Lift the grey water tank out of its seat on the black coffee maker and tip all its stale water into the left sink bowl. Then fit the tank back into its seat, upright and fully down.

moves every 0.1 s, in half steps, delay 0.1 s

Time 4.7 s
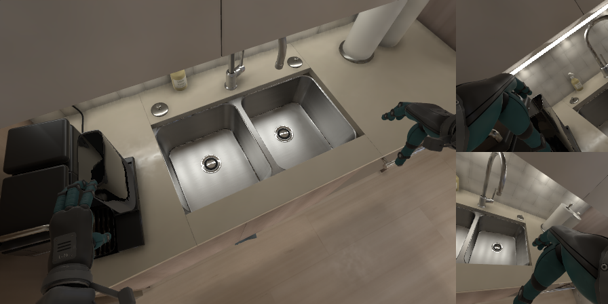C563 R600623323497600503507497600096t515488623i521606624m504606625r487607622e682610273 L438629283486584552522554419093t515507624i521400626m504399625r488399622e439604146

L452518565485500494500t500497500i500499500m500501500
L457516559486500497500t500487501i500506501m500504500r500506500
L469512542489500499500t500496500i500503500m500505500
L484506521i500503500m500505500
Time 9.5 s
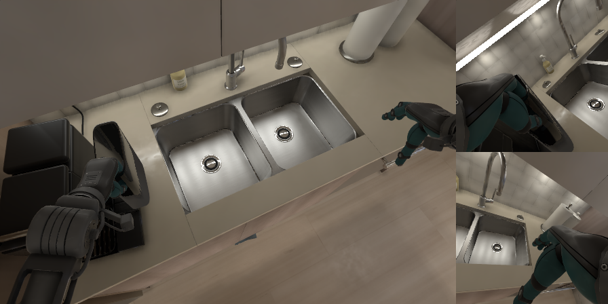C563 R600623323497600503507497600096t515488623i521606624m504606625r487607622e682609273 L443643304498598520511520403003t517469624i521449625m504453622r487449623e442602179

hold
L499496502
Lt501460480i498525486m501505497
L502498501503500504500
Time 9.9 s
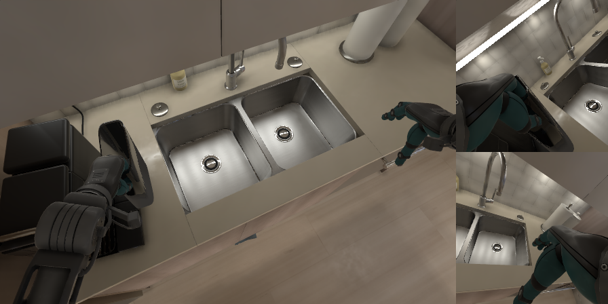C563 R600623323497600503507497600096t515488623i521606624m504606625r487607622e682609273 L445642305498598520510520403003t517469624i520449625m505453622r487449623e442602181

L510500507500500509500
L523502517497498519500e508486523
L539508525492498528500e516478542
L549510531490496536500e524482558
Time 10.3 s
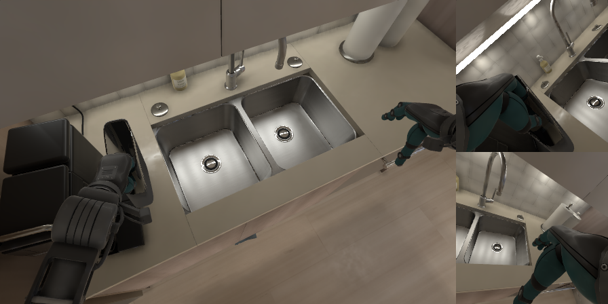C563 R600623323497600503507497600096t515488623i521606624m504606625r487607622e682609273 L448644307490598518509519402003t517469624i521449625m506453622r487449623e443601183

L553510533488496539500
L552510534488496539500t500460480
L547512532487498541500
L546514529487498541500
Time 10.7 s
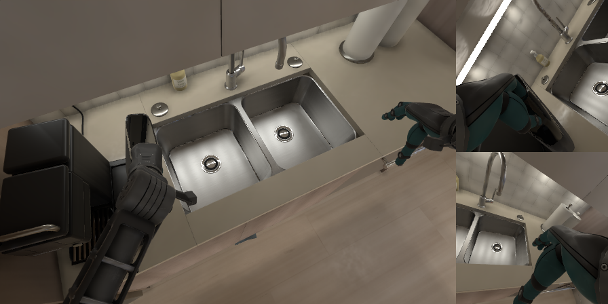C563 R600623323497600503507497600096t515488623i521606624m504606625r487607622e682610273 L458646313465593508507511401003t517469624i521449625m506453622r487449623e449598196

L542514527487498541500
L540514523486500540500
L534514520486500540500
L532516517486502540500
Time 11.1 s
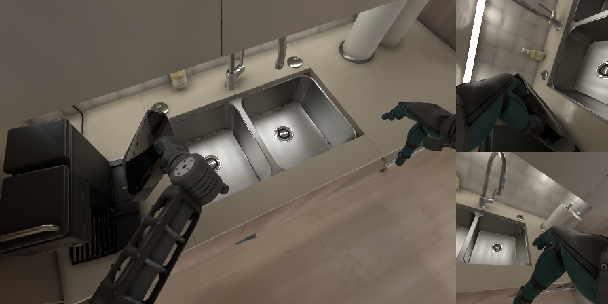C563 R600623323497600503507497600096t515488623i521606624m504606625r487607622e682610273 L465649317441581498506502400003t517469624i521449625m506452622r487448624e459596209

L528516515486502540500t499461481m499506497r500507497
L527516512486502540500
L526518511486504540500i498523488
L524518510486504540500
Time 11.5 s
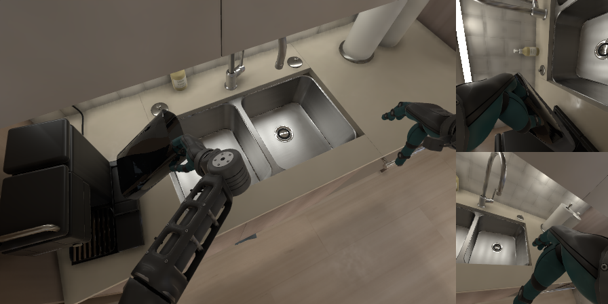C563 R600623323497600503507497600096t515488623i521606624m504606625r487607622e682610273 L470653320422562492505493400003t516469624i521450625m504452622r487447624e469597219

L520518509486504540500
L516516508487506538500
L512512507489506533500
L509508505492506528500
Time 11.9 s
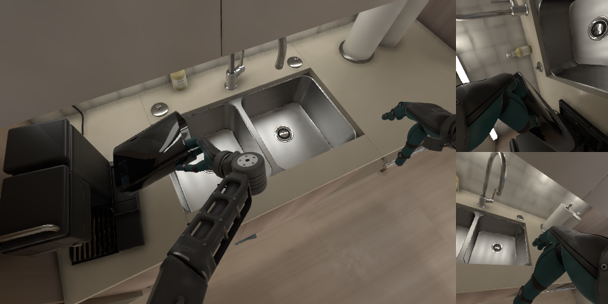C563 R600623323497600503507497600096t515488623i521606624m504606625r487607622e682610273 L474656322409540490504483402003t516469624i520450625m504452622r487447624e479599226

L508508502495506527500
L505508503495506527500
L505508503495506527500
L504508502494506524500
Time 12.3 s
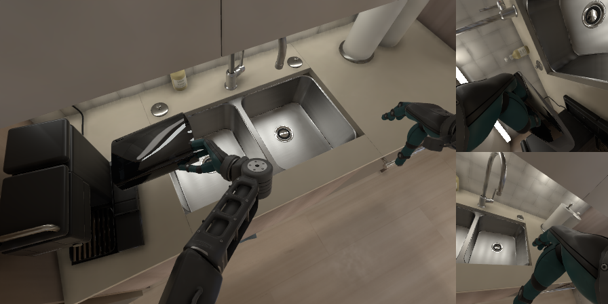C563 R600623323497600503507497600096t515488623i521606624m504606625r487607622e682610273 L475657322403525492503479402003t515469624i520450625m504452622r487447624e484600229

L504508500494506524500t499461481i498523487m501507496r501509496
L502508501496506525500
L502506501496508525500
L502506501496508525500
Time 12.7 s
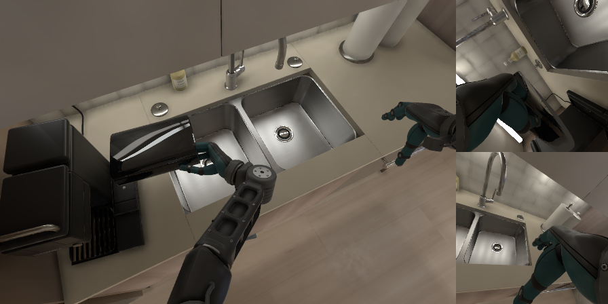C563 R600623323497600503507497600096t515488623i521606624m504606625r487607622e682610273 L476659323401510496502475403003t515469624i521450625m505452622r487447624e488602231

L502504501496506525500
L502506501496504525500
L502504501495504527500
L500506500495504531500
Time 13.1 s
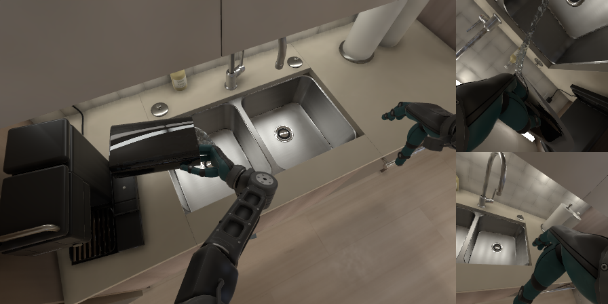C563 R600623323497600503507497600096t515488623i521606624m504606625r487607622e682610273 L476660323400494500502470405003t515469624i521450625m506452622r487447624e491604232

L500506500493504535500e515530501
L498506499493504535500e507540499
L498504499496502529500
L498504499497502523500
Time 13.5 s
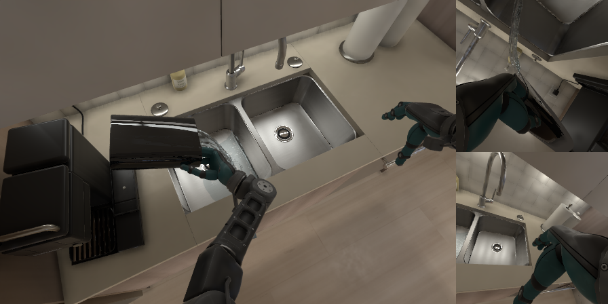C563 R600623323497600503507497600096t515488623i521606624m504606625r487607622e682609273 L476660323404472503506466406003t515469624i521450625m506452622r487448623e494610233

L500500500497500514500
L498500499499500506500
hold
hold
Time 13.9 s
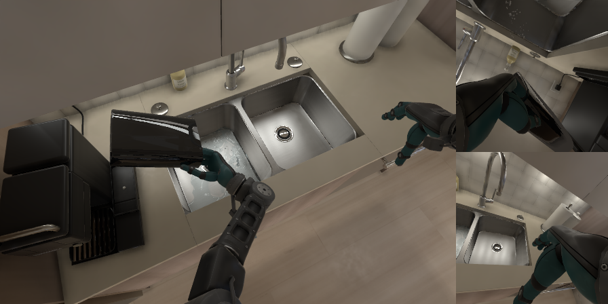C563 R600623323497600503507497600096t515488623i521606624m504606625r487607622e682610273 L476660323407465504509465407003t515469624i521450625m506452622r487448623e496612233

hold
hold
hold
hold
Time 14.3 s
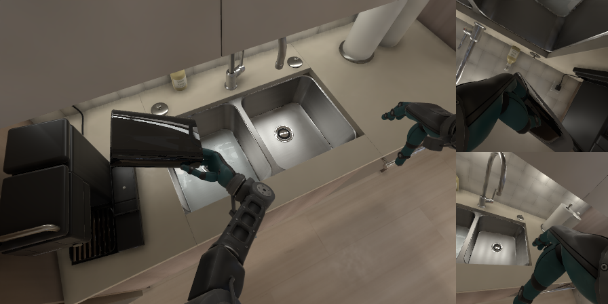C563 R600623323497600503507497600096t515488623i521606624m504606625r487607622e682610273 L476660323406465504509465407003t515469624i521450625m506452622r487448623e495612233

hold
hold
hold
hold
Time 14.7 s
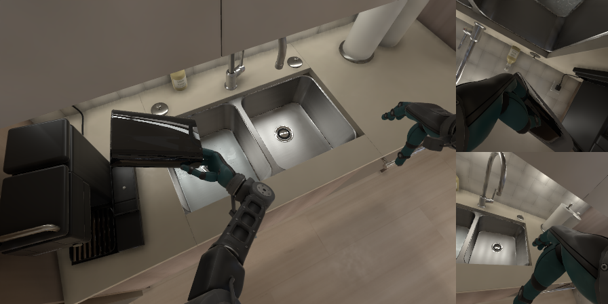C563 R600623323497600503507497600096t515488623i521606624m504606625r487607622e682610273 L476660323406465504509465407003t515469624i521450625m506452622r487448623e495612233

hold
hold
hold
hold
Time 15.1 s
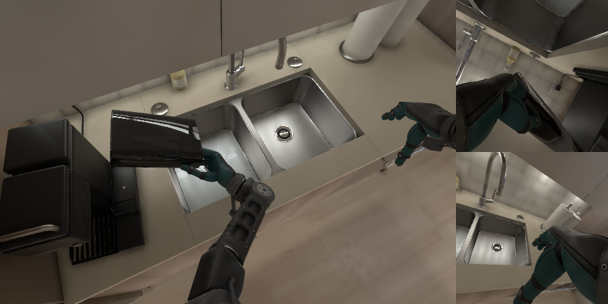C563 R600623323497600503507497600096t515488623i521606624m504606625r487607622e682610273 L476660323406465504509465407003t515469624i521450625m506452622r487448623e495612233

Lt499462481m499508495
hold
hold
L499498502504498497500e493504496
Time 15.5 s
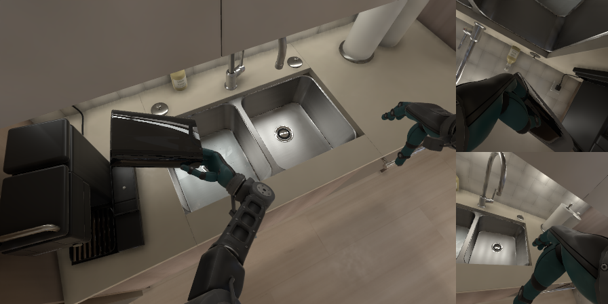C563 R600623323497600503507497600096t515488623i521606624m504606625r487607622e682610273 L476660323406465504509465407003t515469624i521450625m506453622r487448623e495612233

Re500498500 L499494502507496488500e489500494
L497490501509494478500
L496484503513492471500
L499492502515490467500e494478499
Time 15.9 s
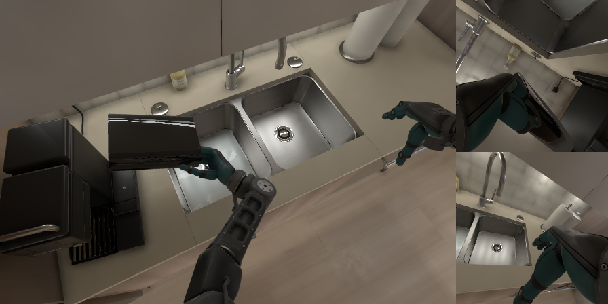C563 R600623323497600503507497600096t515488623i521606624m504606625r487607622e682609273 L476659323403476500508469405003t515469624i521450625m506453622r487448623e494611233

L500486500516490465500e496468503
L499484502516490465500e494462499
L495486502516490465500e485470494
L493488501513490466500e478482491
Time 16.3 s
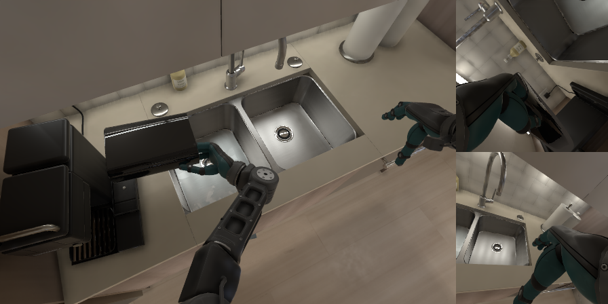C563 R600623323497600503507497600096t515488623i521606624m504606625r487607622e682610273 L476658323400501492508477403003t515469624i521450625m506453622r487448623e492606232

L494488499514490465500
L492484498514490465500
L490484497514492465500
L486482497516492465500
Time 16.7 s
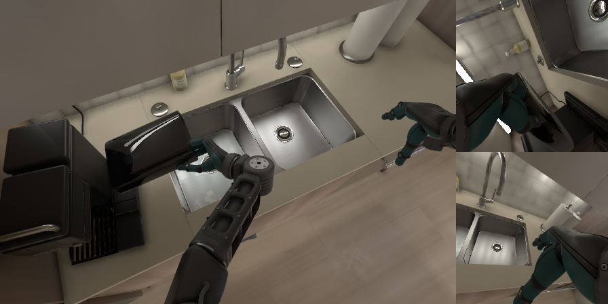C563 R600623323497600503507497600096t515488623i521606624m504606625r487607622e682609273 L474656322405528486510484402003t515469624i521450625m506453622r487448623e487602230

L484480496516494465500
L481480492516496465500
L478480491516496465500
L476480490517496464500
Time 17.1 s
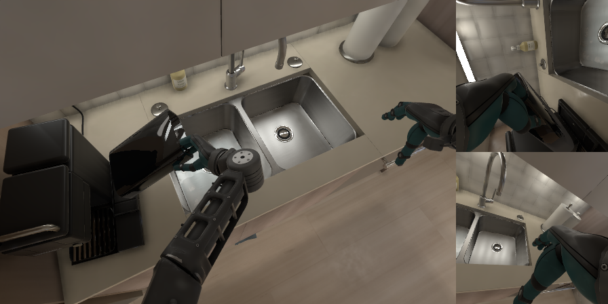C563 R600623323497600503507497600096t515488623i521606624m504606625r487607622e682609273 L471653321416553487511493401003t515469624i521450625m506453622r487448623e478598225

L476480490517496464500
L475478487518498466500
L474478484518500466500
L473478479518502466500
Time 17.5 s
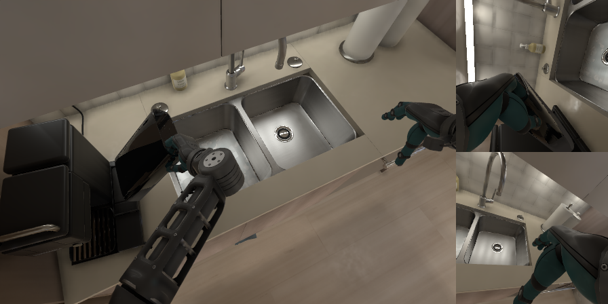C563 R600623323497600503507497600096t515488623i521606624m504606625r487607622e682609273 L467650319433574493512502401003t515469624i521450625m506453622r487449623e467596217

L469478472518504466500
L468478467520506467500
L467476460520508467500
L464476456521510468500
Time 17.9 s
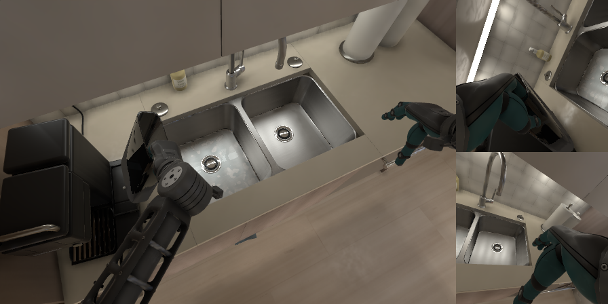C563 R600623323497600503507497600096t515488623i521606624m504606625r487607622e682609273 L462646313453588506510512401003t515469624i521450625m506453622r487449623e454596204

L464476454521512468500
L458484455519512474500
L450490462515510481500
L444498473511506488500
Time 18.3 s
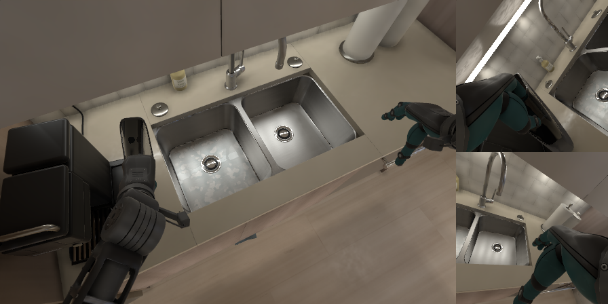C563 R600623323497600503507497600096t515488623i521606624m504606625r487607622e682609273 L453642303475594522506524403003t515469624i521450625m506453622r487449623e443599181

L447504481507504495500
L450508487
L454508489502502501500
L465504493502502501500
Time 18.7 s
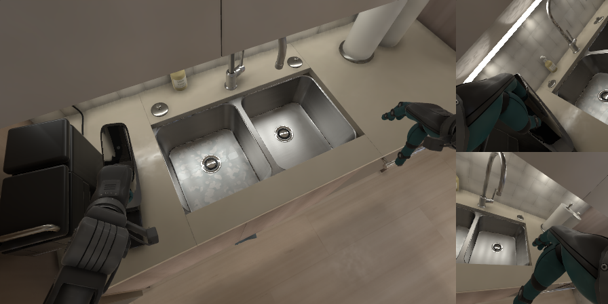C563 R600623323497600503507497600096t515488623i521606624m504606625r487607622e682609273 L444644301478594525504527404003t515469624i521450625m506453622r487449623e441600175

Lt499461482i498524487m499508495r502507497
L497498501
Li498525486m499509494
Lm499510493r500506498
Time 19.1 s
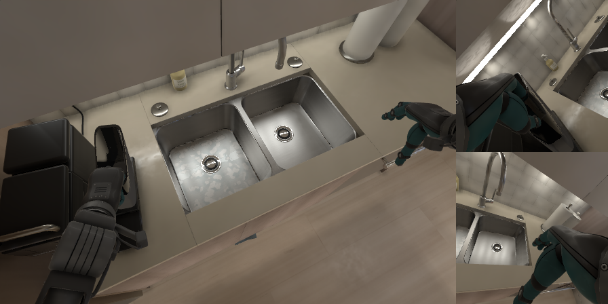C563 R600623323497600503507497600096t515488623i521606624m504606625r487607622e682609273 L441644300478594526504527404003t515469624i520450625m507453622r488450623e441600174

hold
Lm500507495r500505498
Li498525485m501504497
Lm501503498
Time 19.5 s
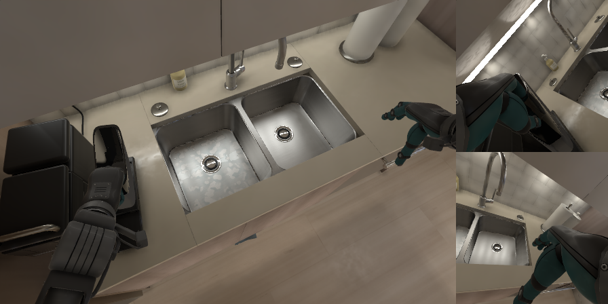C563 R600623323497600503507497600096t515488623i521606624m504606625r487607622e682609273 L441644300478594526504527404003t515470624i520450625m503454621r487451622e441600174

hold
Li498524487m501505497
hold
hold
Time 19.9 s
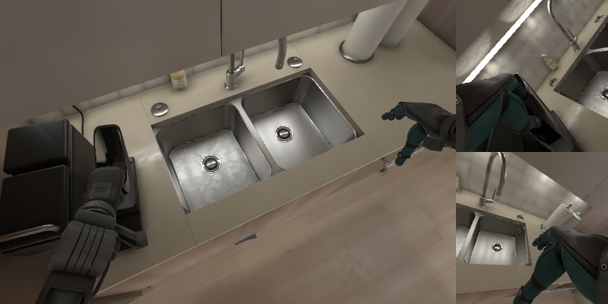C563 R600623323497600503507497600096t515488623i521606624m504606625r487607622e682609273 L441644300478594526504527404003t515469624i520450625m504453622r487451623e441600174

Li498526485m500507496
hold
Lm501506497
Lm502503499r501504498
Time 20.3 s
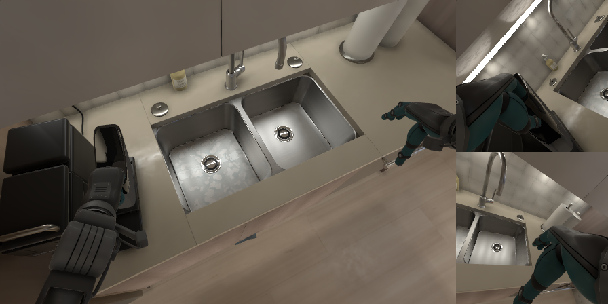C563 R600623323497600503507497600096t515488623i521606624m504606625r487607622e682609273 L441644300478594526504527404003t515469624i520450625m503453622r487451623e441600174

hold
Lt499461482m501506496
hold
Lm500507495
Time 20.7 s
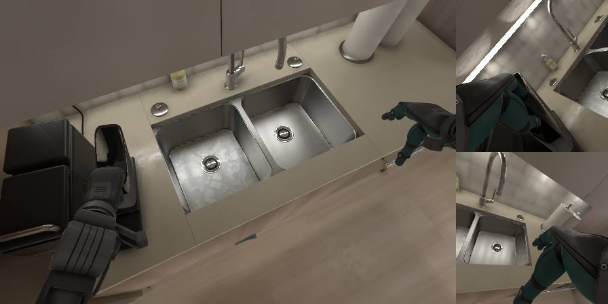C563 R600623323497600503507497600096t515488623i521606624m504606625r487607622e682609273 L441644300478594526504527404003t515469624i520450625m505453622r488450623e441600174

hold
hold
Lm502504498r500504499
hold
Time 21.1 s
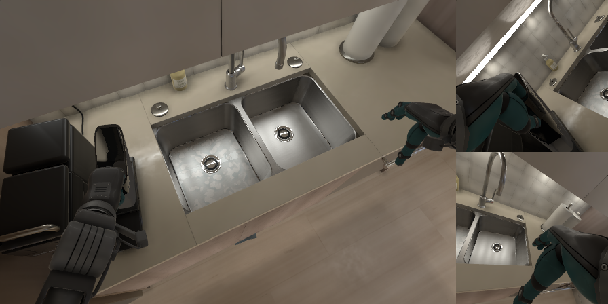C563 R600623323497600503507497600096t515488623i521606624m504606625r487607622e682609273 L441644300478594526504527404003t515469624i520450625m503453622r488450622e441600174

hold
Lm501506496
Lm501507495
hold
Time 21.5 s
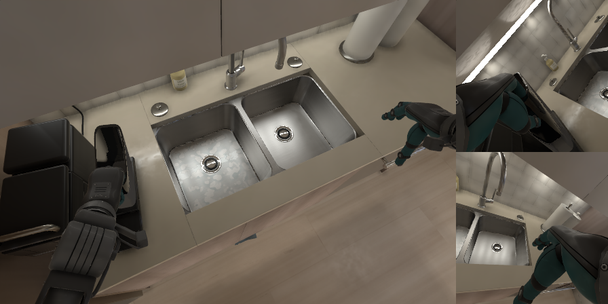C563 R600623323497600503507497600096t515488623i521606624m504606625r487607622e682609273 L441644300478594526504527404003t515469624i520450625m504453622r488450623e441600174

hold
Lt498461482m499510493
hold
hold
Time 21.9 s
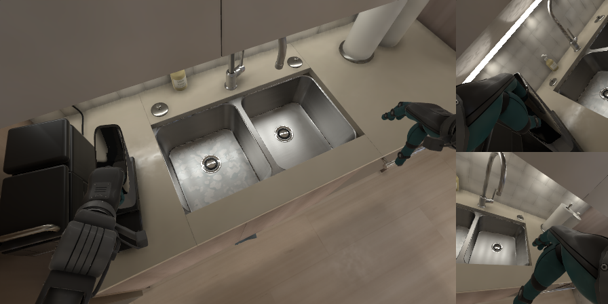C563 R600623323497600503507497600096t515488623i521606624m504606625r487607622e682609273 L441644300478594526504527404003t515470625i520450625m505453621r488450623e441600174

Lt499461482m501506497
Lm501504498
Lm501505497
Lm500508495
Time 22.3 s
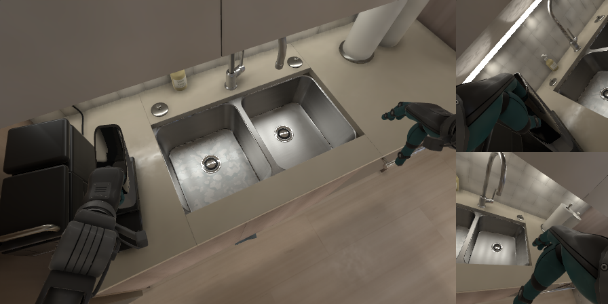C563 R600623323497600503507497600096t515488623i521606624m504606625r487607622e682609273 L441644300478594526504527404003t515470625i520450625m505453622r488450623e441600174

hold
Lm501506496
Lm502503498
Lm501504498
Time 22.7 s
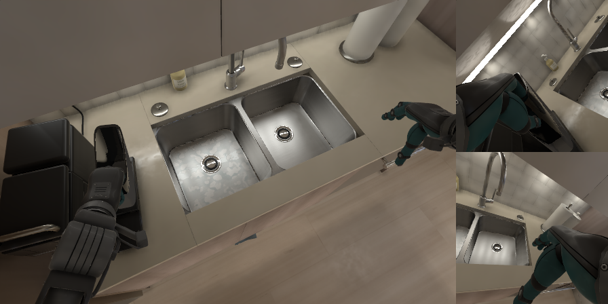C563 R600623323497600503507497600096t515488623i521606624m504606625r487607622e682609273 L441644300478594526504527404003t515470625i520450625m504453622r488450623e441600174

Lm500508495
hold
Lm501506496
hold
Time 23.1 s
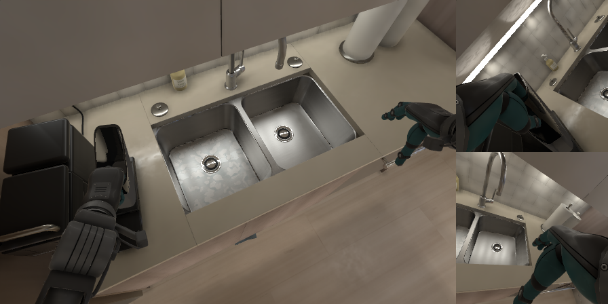C563 R600623323497600503507497600096t515488623i521606624m504606625r487607622e682609273 L441644300478594526504527404003t515470625i520450625m504453622r488450623e441600174

hold
hold
hold
hold
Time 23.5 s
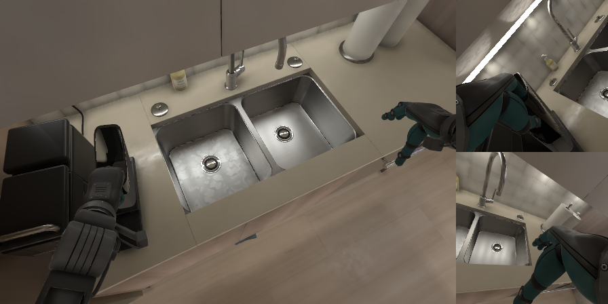C563 R600623323497600503507497600096t515488623i521606624m504606625r487607622e682609273 L441644300478594526504527404003t515470625i520450625m504453622r488450623e441600174

hold
hold
hold
L496502498
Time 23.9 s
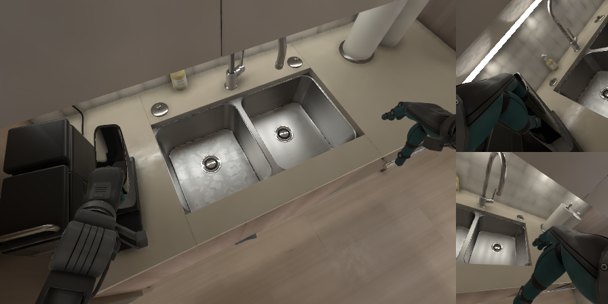C563 R600623323497600503507497600096t515488623i521606624m504606625r487607622e682609273 L441644300478594526504527404003t515470625i520450625m504453622r488450623e441600174

L495506497502498501500
L493508496502496501500
L495508497
L495508497502498501500
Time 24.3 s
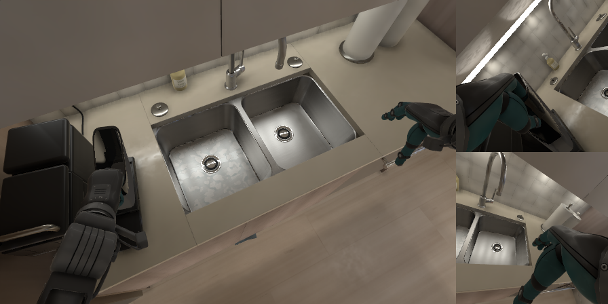C563 R600623323497600503507497600096t515488623i521606624m504606625r487607622e682609273 L440645299477594526505528404003t515470625i520450625m504453622r488450623e440601173

L495508497502498501500
L496508498
L497508501
L499508502
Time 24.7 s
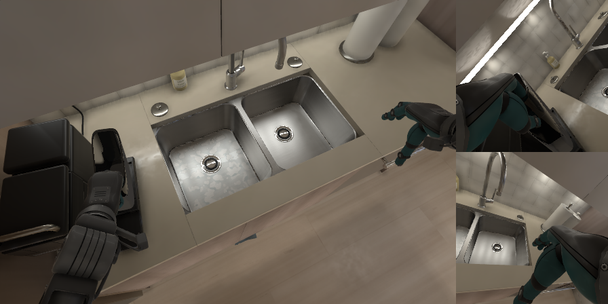C563 R600623323497600503507497600096t515488623i521606624m504606625r487607622e682609273 L439647299477594526506528404003t515470625i520450625m504453622r488450623e440601173

L500508500
L500508500
L500508500
L500506500
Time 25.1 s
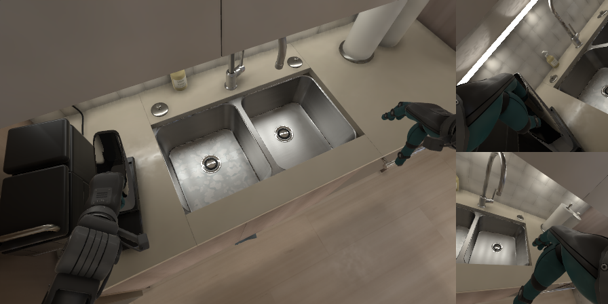C563 R600623323497600503507497600096t515488623i521606624m504606625r487607622e682609273 L439649299477594526506528404003t515470625i520450625m504453622r488450623e440602173

L500506500
L500510500
L500500500i497526484r500503499
hold
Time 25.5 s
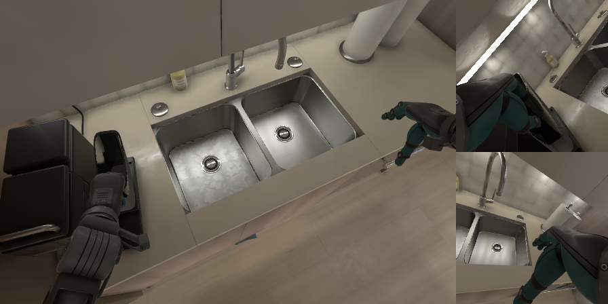C563 R600623323497600503507497600096t515488623i521606624m504606625r487607622e682609273 L439650299477594527506529404003t515470625i520450625m504453622r488450623e440603173

hold
Li497524486
hold
hold
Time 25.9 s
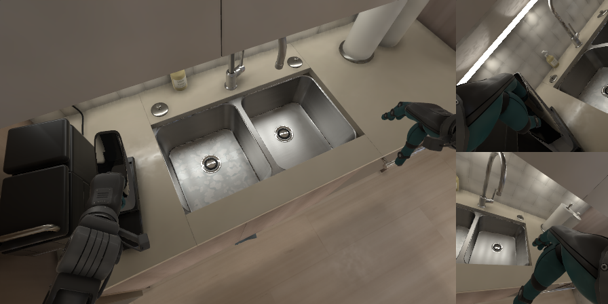C563 R600623323497600503507497600096t515488623i521606624m504606625r487607622e682609273 L439650299477594526506528404003t515470625i521450625m504453622r488450623e440603173

L498500499
hold
hold
L501498494500500500500
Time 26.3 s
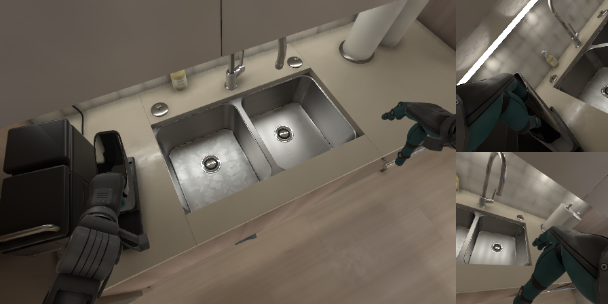C563 R600623323497600503507497600096t515488623i521606624m504606625r487607622e682609273 L439650299477594526506528404003t515470625i521450625m504453622r488450623e440603173

L502496492498500499500
L499494497494500499500
L497494510492500498500
L496494516490500497500
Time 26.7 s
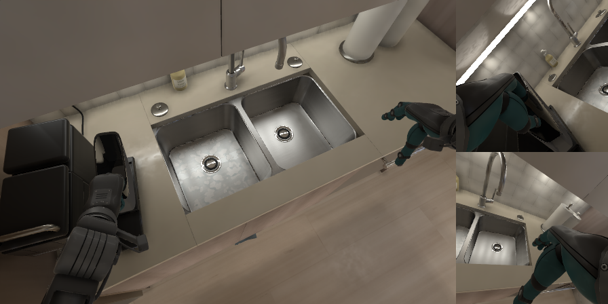C563 R600623323497600503507497600096t515488623i521606624m504606625r487607622e682609273 L439649298478595524506526404003t515469625i521450625m504453622r488450623e440602173

L499496515490502497500
L503496511494504499500
L505498507496506498500
L493496501500504491500
